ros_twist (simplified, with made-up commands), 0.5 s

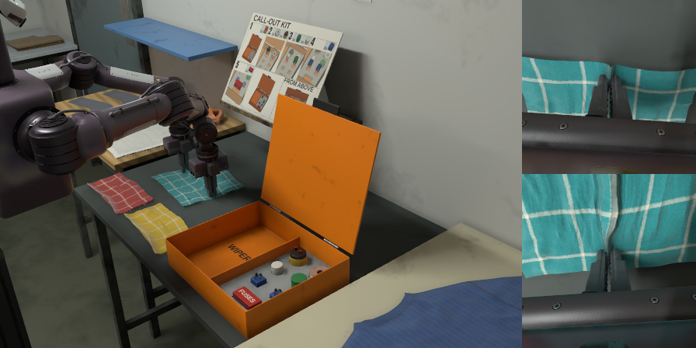R 581 -10 794, 0 0 -100, 98 -19 0, 4. L 619 192 794, 0 0 -100, 98 -18 0, 3. Base. Camera -310 -1326 1646, 57 69 -45, 75 -66 -6

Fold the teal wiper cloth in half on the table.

right_twist: {linear: {x: 0.000, y: -0.001, z: 0.000}, angular: {x: 0.00, y: 0.00, z: 0.00}}
right_gripper: {position: 0.000}
left_twist: {linear: {x: 0.002, y: 0.000, z: -0.001}, angular: {x: 0.00, y: 0.00, z: 0.00}}
left_gripper: {position: 0.005}
cmd_vel: {linear: {x: 0.000, y: 0.000}, angular: {z: 0.000}}
